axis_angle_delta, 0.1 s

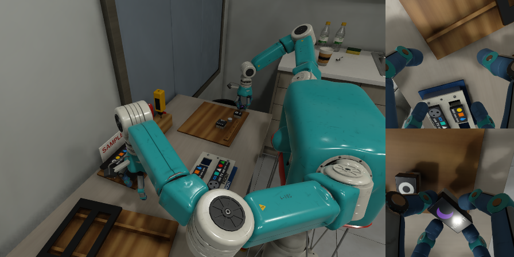R 276 -525 60, 0 0 -100, -82 -58 0, 41, tips 0 -26 124, 21 0 121, 0 28 123, -19 0 122. L 517 275 246, 0 0 -100, 96 26 0, 76, tips 0 45 123, 44 0 123, 0 -45 123, -44 0 123. Base. Camera 291 684 757, 18 -79 -59, -98 -22 0

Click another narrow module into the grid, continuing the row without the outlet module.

right position: 0.8 3.2 2.6; rotation: 0.02 -0.01 -1.00 3.1; gripper: 2.6; thumb: 0.0 0.7 -0.2; index: -0.2 0.0 0.0; middle: 0.0 -0.9 -0.2; ring: 0.1 0.0 0.0
left position: 0.0 0.0 0.0; gripper: 7.6; thumb: 0.0 -0.1 0.0; index: 0.0 0.0 0.0; middle: 0.0 0.0 0.0; ring: 0.0 0.0 0.0
base: 0.0 0.0 0.0
